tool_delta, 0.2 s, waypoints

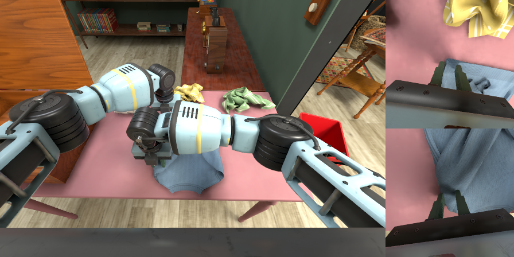R -121 510 243, -1 100 -1, 100 1 -1, 26. L -102 512 451, 1 100 0, 100 -1 -1, 26. Base. Head 0 52. Camera 536, 0 79 62, 100 0 0

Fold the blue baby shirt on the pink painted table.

R500500507500500500500 L500500507500500500500 B500500500
